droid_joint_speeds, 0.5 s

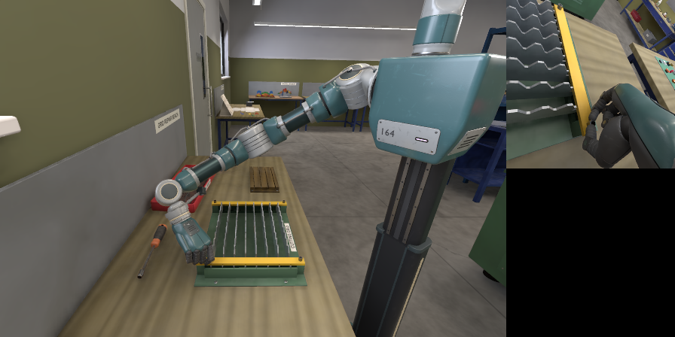R joints 48 37 -58 51 98 -83 -110, 533 -235 41, 1 -1 -100, -36 93 -1, 0, tips 16 37 106, 19 58 109, 7 44 63, -10 41 57, -22 41 52. Torso joints 878. Base. Camera 676 290 553, -48 -79 -38, -86 51 2

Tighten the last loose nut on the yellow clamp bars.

[-0.15, 0.13, 0.10, 0.25, 0.01, 0.30, 0.47, 0.99, 0.000, 0.000, 0.000, 0.001, -0.001, -0.003, 0.000, 0.000, 0.000, 0.001, 0.005, -0.003, -0.001, 0.003, -0.003, 0.000, 0.000, 0.000, 0.000]
